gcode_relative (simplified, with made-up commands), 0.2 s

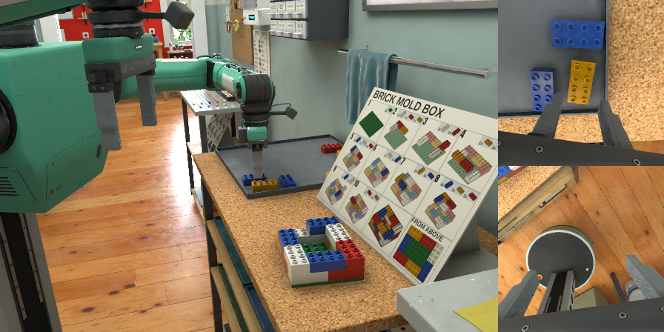R 381 -240 307, 0 0 -100, 0 -100 0, 110. L 464 266 62, -1 0 -100, 21 -98 0, 44. Base. Camera 650 -786 451, -18 92 -33, 98 18 -5

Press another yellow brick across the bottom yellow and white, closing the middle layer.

T2 G91 G1 X-0.3 Y2.9 Z-1.8 A0.0 B0.0 C1.5 S44.4
